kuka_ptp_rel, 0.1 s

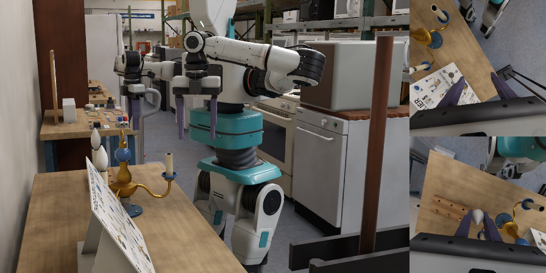R joints 97 71 -82 140 -77 98 -100, 286 -257 264, 0 -1 -100, 16 99 -1, 33. L joints 112 60 -91 117 -72 101 -77, 380 260 328, 0 0 -100, -71 71 0, 78. Torso joints 396. Base. Camera 1129 1210 597, -62 -76 -22, -77 63 0

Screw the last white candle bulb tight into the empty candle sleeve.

R: PTP_REL {A1 0.11, A2 -6.84, A3 1.25, A4 -1.14, A5 1.06, A6 0.13, A7 -3.60}
R: GRIP(24.6)
